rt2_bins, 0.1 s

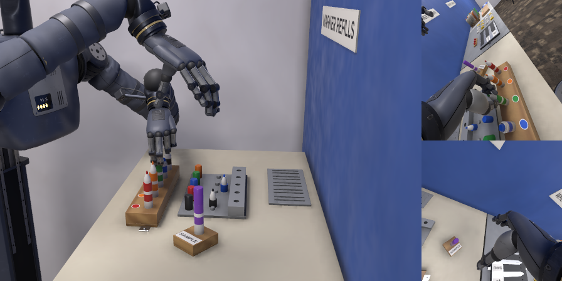R 576 -132 325, 0 0 -100, 100 0 0, 96, tips 15 -12 123, 21 106 124, 4 106 125, -13 107 122, -28 104 102. L 379 90 109, 8 -2 -100, -49 87 -5, 8, tips 15 -34 124, 23 -56 124, 6 -58 122, -10 -42 58, -22 -41 53. Base. Camera 945 -867 517, -38 87 -31, 92 39 -1

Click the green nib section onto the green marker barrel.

0 128 128 128 128 128 128 0 128 128 128 128 128 128 128 128 128 128 128 128 128 128 128 128 128 132 128 128 128 255 128 128 128 128 128 128 128 128 128 128 128 128 128 128 128 128 128 128
